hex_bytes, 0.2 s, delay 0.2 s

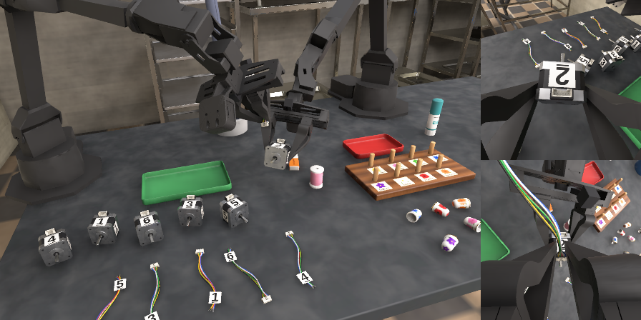R 30 240 559, 46 82 32, 86 -34 -37, 9. L 57 320 569, -33 61 -72, -92 -6 38, 42. Camera 419, -3 50 87, 100 6 0

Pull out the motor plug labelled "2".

8127D67E881679A64BEE47A88077E694877B70D6F3
